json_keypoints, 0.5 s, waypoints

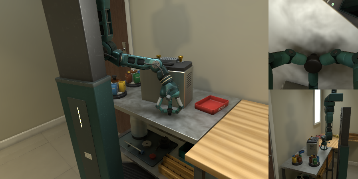R 134 -295 18, 0 0 -100, 18 98 0, 26, tips 0 -22 136, 18 11 135, -18 11 135. Base. Camera -628 -611 470, 77 52 -36, 53 -84 -9
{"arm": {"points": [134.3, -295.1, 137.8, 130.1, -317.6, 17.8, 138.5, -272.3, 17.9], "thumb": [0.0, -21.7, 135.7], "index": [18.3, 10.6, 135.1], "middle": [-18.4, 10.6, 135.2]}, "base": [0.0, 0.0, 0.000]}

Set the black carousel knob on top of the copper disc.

{"arm": {"points": [158.2, -264.9, 326.6, 143.6, -274.5, 206.9, 142.5, -243.3, 208.5], "thumb": [0.0, -18.0, 134.0], "index": [13.3, 8.1, 132.0], "middle": [-12.7, 7.8, 132.1]}}
